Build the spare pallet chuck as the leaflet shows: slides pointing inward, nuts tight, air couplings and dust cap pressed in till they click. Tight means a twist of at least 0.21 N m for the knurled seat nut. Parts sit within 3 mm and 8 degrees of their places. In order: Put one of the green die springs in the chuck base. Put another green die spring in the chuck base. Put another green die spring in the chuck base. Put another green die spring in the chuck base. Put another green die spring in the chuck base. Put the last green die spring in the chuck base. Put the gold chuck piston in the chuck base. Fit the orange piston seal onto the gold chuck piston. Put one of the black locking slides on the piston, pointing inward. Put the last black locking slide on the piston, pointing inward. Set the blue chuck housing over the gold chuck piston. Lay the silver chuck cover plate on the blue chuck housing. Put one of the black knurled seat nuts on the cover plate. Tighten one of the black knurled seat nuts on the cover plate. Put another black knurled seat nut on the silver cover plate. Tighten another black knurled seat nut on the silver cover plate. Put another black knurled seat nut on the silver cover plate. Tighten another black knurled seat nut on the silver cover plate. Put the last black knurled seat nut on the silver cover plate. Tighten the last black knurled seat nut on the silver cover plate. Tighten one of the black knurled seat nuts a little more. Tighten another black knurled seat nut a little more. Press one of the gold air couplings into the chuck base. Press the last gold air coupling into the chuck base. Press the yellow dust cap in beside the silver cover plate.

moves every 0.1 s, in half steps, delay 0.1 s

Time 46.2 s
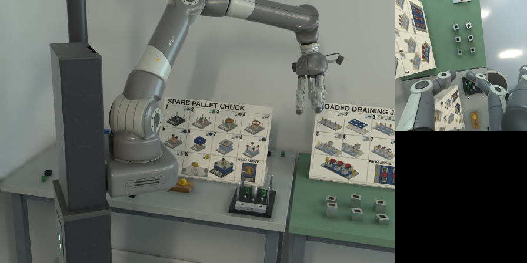C520 R602620662523596486460496408021t500477676i530625657m500521678r470625657e493541645

B501499580
B501499578
B501499575
B501499572
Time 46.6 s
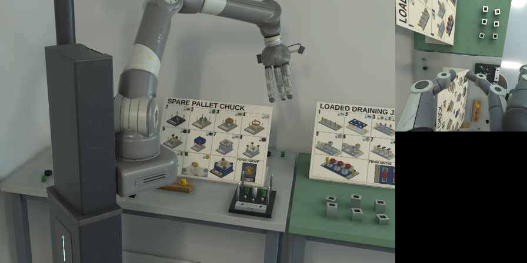C520 R577620697526596492483496401021t500477676i530625657m500521678r470625657e476541654

B501499569
R501500499 B501499565
B500499560
B500499555
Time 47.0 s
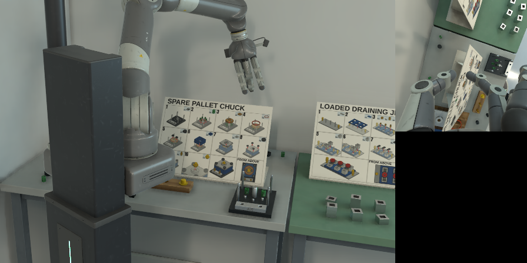C520 R551620721527596497504496400021t500477676i530625657m500521678r470625657e460541658

B501499550
R501500499 B501499545
B501499541
R500498497 B501499534
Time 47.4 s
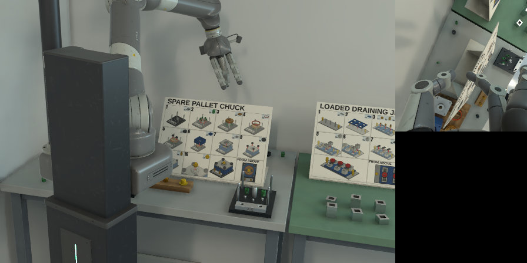C520 R528620734527596501519496402021t500477676i530625657m500521678r470625657e447541659

B501499528
R503500500 B501499522
B501499516
R503500500 B500499510
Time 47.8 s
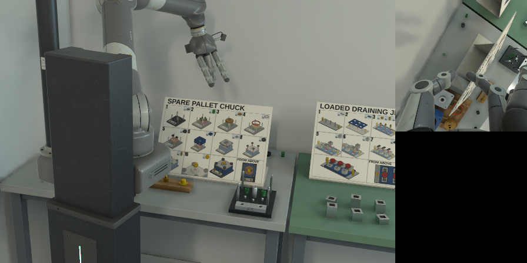C520 R516620740527596504527496404021t500477676i530625657m500521678r470625657e440541659

hold
R501500499
hold
hold
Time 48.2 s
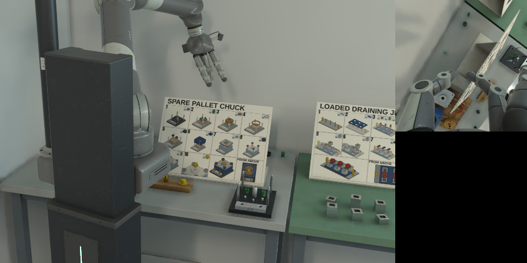C520 R514620741527596504528496404021t500477676i530625657m500521678r470625657e439541658

hold
R489502494500496500500t500497499m500503500 B500500500
R474504486497492500500
R450504472494484500500
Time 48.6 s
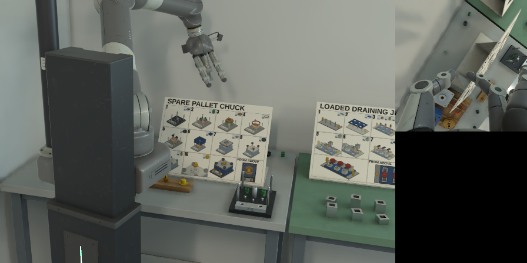C520 R513620740526596504530496405023t500476676i530625657m500522678r470625657e438540658

R430508461492476500500t500498500
R410514449489468502500
R398518444486464502500
R393526446486464502500
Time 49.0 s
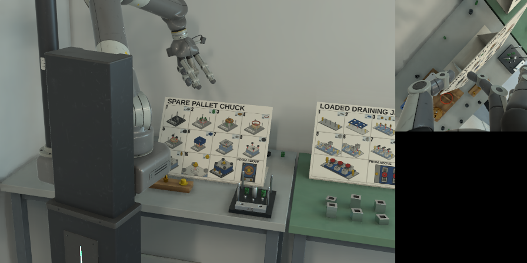C520 R496623731525597503549490413027t500474675i530625657m500524678r470625657e432534647

R393536446487466504500
R396544449487466504500
R399548451487466504500
R399554454487466504500
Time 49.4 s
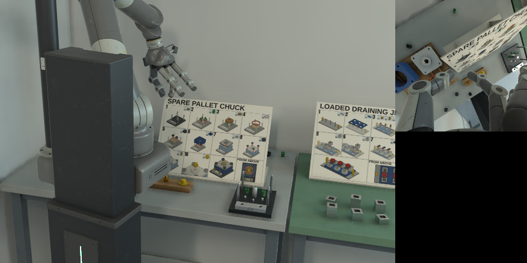C520 R473631720523597501570484431027t500474676i530625657m500524678r470625657e427527634

R397556456487466504500
R397558456488466505500
R399558457488466505500
R401558457490468504500
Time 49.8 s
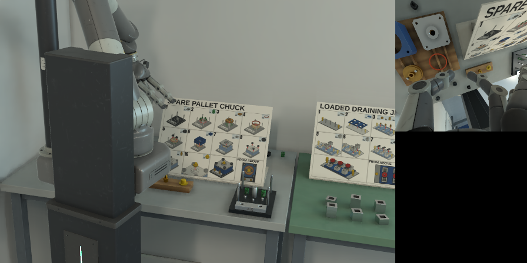C520 R450644710520598498586481453027t500474676i530625657m500524678r470625657e423526628

R400558459491468505500
R399558457490466507500
R401558457490466507500
R401560457491468505500
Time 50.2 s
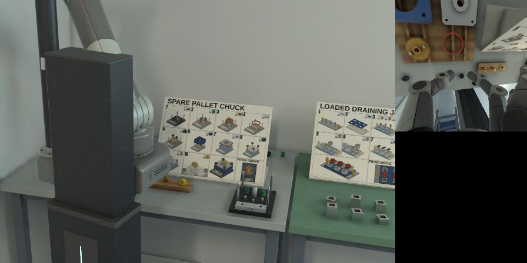C520 R427657701518598496596481478027t500474676i530625657m500524678r470625657e417528626

R399560457493466507500
R399558457493466507500
R401558457493466507500
R400558459491466508500
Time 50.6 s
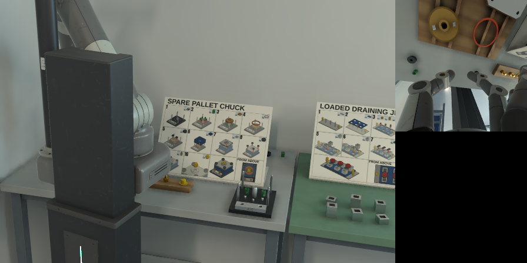C520 R405670692516598494599484505027t500474676i530625657m500524678r470625657e409532627

R401558457491468508500
R403558459491468508500
R403558459492466510500
R412552463494470508500
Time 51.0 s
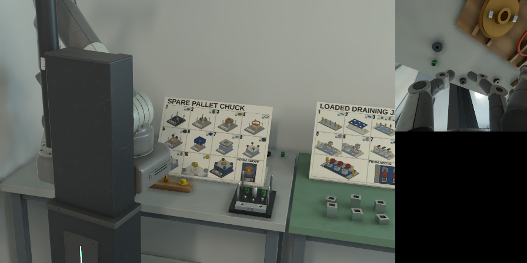C520 R383683683513599491595490531027t500474676i530625657m500524678r470625657e400539629

R425542468495476507500
R447530478498484504500
R469518487500490503500
R487506495500494503500
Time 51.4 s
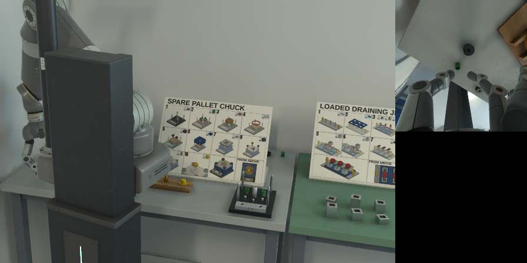C520 R368692677512599490588494546027t500474676i530625657m500524678r470624657e393546630

R497500500
hold
hold
R503514500
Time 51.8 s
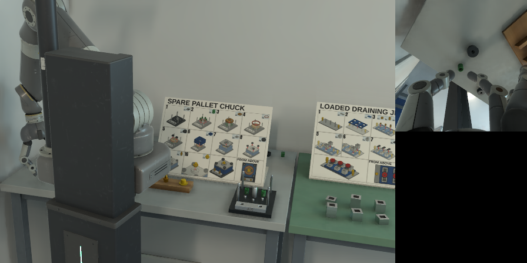C520 R367692676511599490588495548027t500474676i530625657m500524678r470624657e392547630

R503528500499502501500
R503532500
R501526501
R501514499
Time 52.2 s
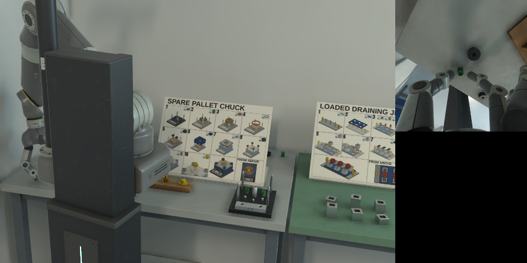C520 R368698677511599489588495547027t500474676i530625657m500524678r470624657e391550633

hold
hold
R500500500t500504500m500496500
hold
Rt500504500m500496500
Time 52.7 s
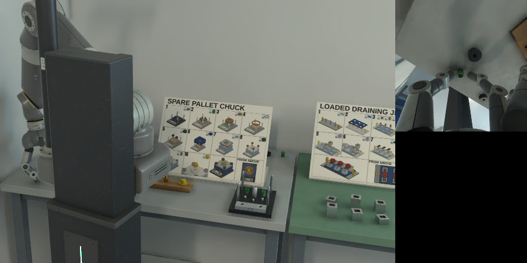C520 R368699676511599489588496547027t500474676i530625657m500524678r470624657e390551633

Rt500504500m500496500
Rt500504500m500496500
Rt500504500m500496500
Rt500504500m500495500
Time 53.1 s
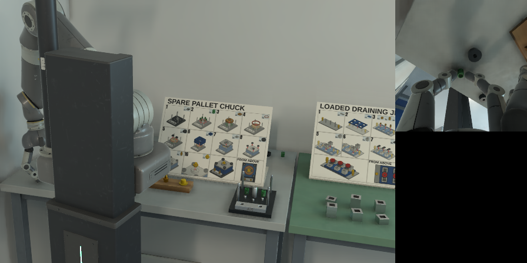C520 R368699676511599490588496547015t500479675i530625657m500518678r470624657e390551633

Rt500504500m500496500
Rt500499500m500499500
Rt500502499i500496503m500495498r500497503
R500494500t500503499i500493506r500493506
R501484499t500505499i500493506m500494498
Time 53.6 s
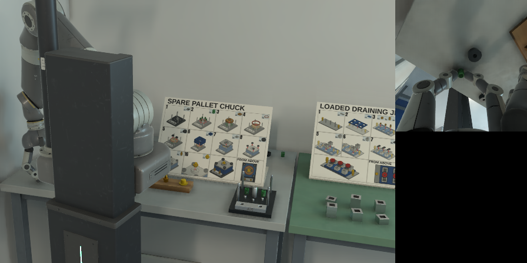C520 R368699676511599490588495547012t500481676i530623658m500516678r470624658e390551633

R514474498501502501500i500493506r500493506
R538468495501506501500t500504499i500492506r500493505
R567468493500512500500i500492506r500494505e533460486
R594472490500516500500i500493505m500494498r500497502
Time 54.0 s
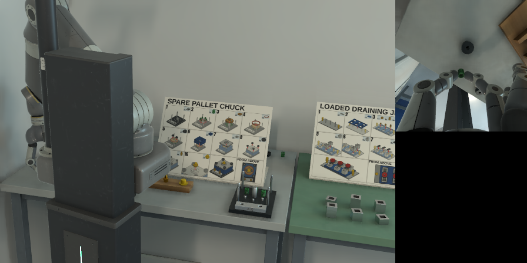C520 R373693676509599490590496544011t500482676i530614666m500516678r470614666e394546632

R608476485500518500500i500494504r500497502
R618478484500520500500r500500499
R620480483500520500500
R620480486500520500500
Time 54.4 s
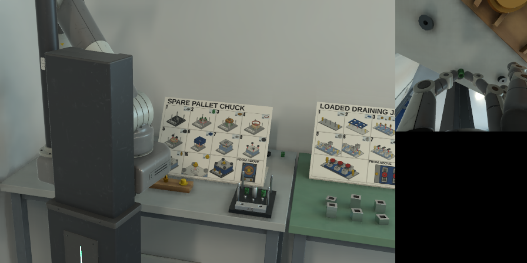C520 R397688672507599489595496531011t500482676i530607670m500516678r470608670e405536630

R620480486499520499500i500498501r500506496
R618482484500520497500
R620484483500520497500
R621484484499520499500
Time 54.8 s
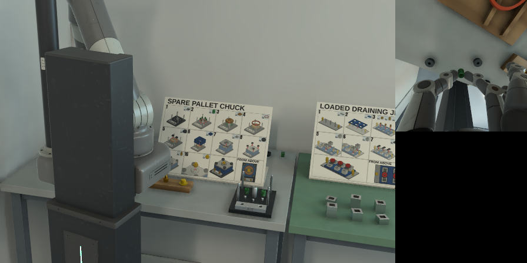C520 R424684668505599489599496516011t500482676i530606671m500516678r470612668e419529630

R620486486499520499500
R620486486500520497500
R621486484500520497500
R621488484499520499500
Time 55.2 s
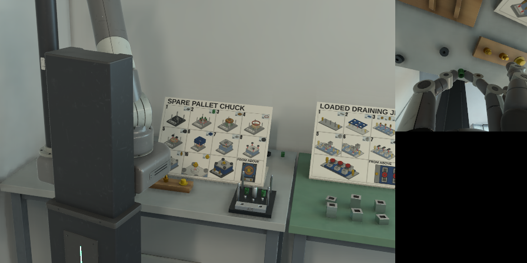C520 R450681664504599488600496500011t500482676i530605671m500516678r470614666e433524630

R621490484499520499500
R620490483500520497500
R621488484500522497500
R621488487499520499500
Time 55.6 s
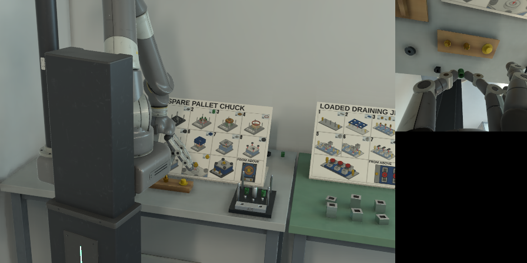C520 R476678660501599488599497485011t500482676i530605671m500516678r470614666e445522632

R621490487499520499500
R621492487499520496500
R622494486499520496500
R621496487499518499500
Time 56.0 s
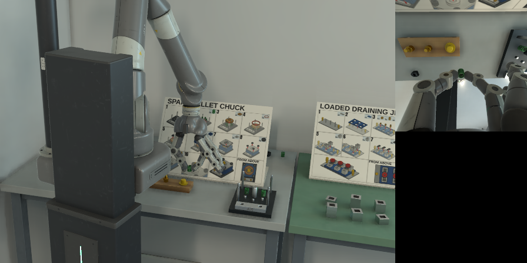C520 R503676657500599487595496469011t500482676i530605671m500516678r470614666e456524636

R621504484499518499500
R620516480499520499500
R614526474499520499500e570544550
R606534474499520499500
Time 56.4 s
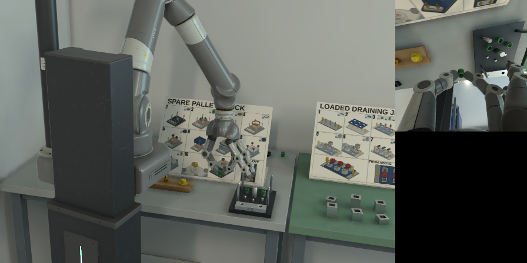C520 R526677653498599486590496457011t500482676i530605671m500516678r470614666e470530645

R590542474499518499500
R569546478500514497500
R543542485500508497500
R517534495
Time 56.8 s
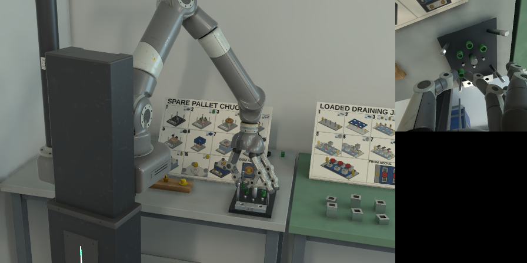C520 R547687646495599485583496445011t500482676i530605671m500516678r470614666e487541653

R503522500
hold
hold
hold
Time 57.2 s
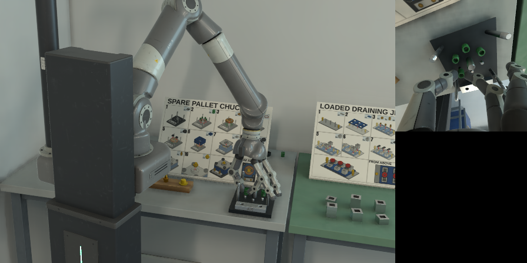C520 R548691646496599485583495445011t500482676i530605671m500516678r470614666e491545655

R500500500
R500502500501502499500
R499506501503502497500
R496512501503500497500
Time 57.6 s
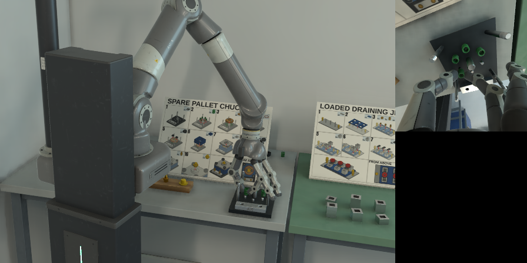C520 R548692646497599486583495444011t500482676i530605671m500516678r470614666e490545655

R497516500
R500516500
hold
R500502500
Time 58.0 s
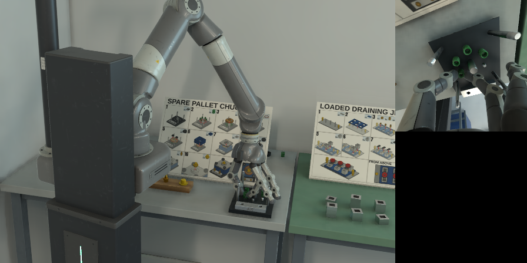C520 R548695646498599487583494444011t500482676i530605671m500516678r470614666e492546655

hold
hold
Rt500503499m500496499
Rt500501500m500499500
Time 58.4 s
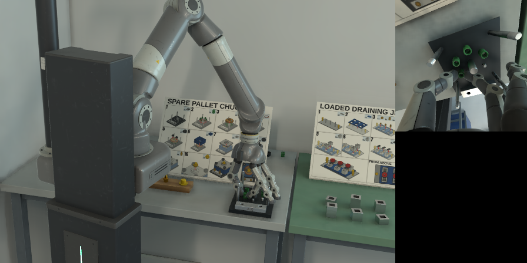C520 R548695646498599487583494444011t500482676i530605671m500516678r470614666e492546655

Rt500499500m500501500
Rt500498500m500502500
Rt500496500m500503500
Rt500496500m500503500
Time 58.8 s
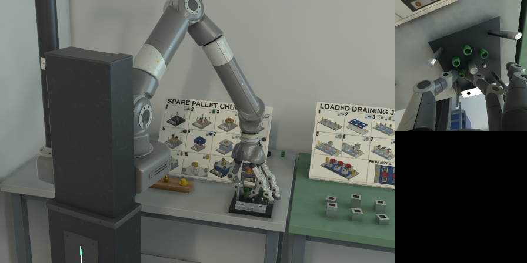C520 R548695646498599487583494444014t500480676i530605671m500518678r470614666e492546655

Rt500496500
hold
R500498500
R500488500t500498500
R499476501t500499500i500506496r500504497
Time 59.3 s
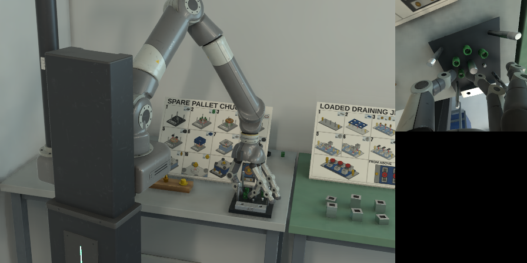C520 R548695646498599487583494444020t500477676i530605671m500520679r470614666e492546655

R497458506501502499500t500501500i500513492r500507494
R495442510t500501500i500515490r500506495
R489430524503504500500i500512491r500505496
R484424539504506499500i500507494r500505496
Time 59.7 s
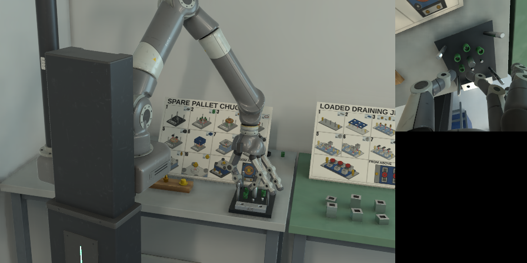C520 R547686648499599488582494443021t500476676i530616664m500520679r470617664e487540652

R479416554506504497500i500504496r500505496
R477410570509500498500i500505496r500505495
R479412581509496498500
R482418587507490499500i500505496r500504496
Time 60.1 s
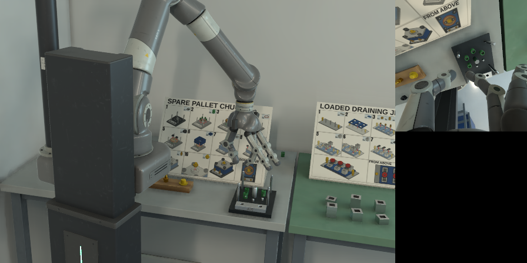C520 R543668659501600493581496441020t500477676i530621661m500520679r470621660e474531645

R486422594506486500500i500502498
R487424596507484499500r500505496
R487424596507484499500r500505496
R486424594507484499500i500502498
